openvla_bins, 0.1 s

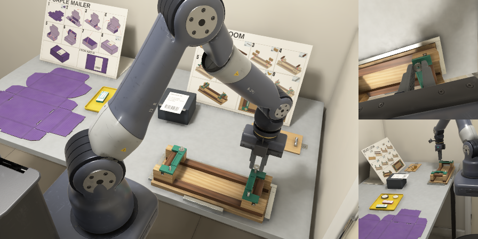R 222 130 928, -3 77 63, 92 26 -28, 17. Base. Camera 789, 2 -77 -64

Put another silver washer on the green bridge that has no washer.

128 130 129 128 128 128 0 128 128 128
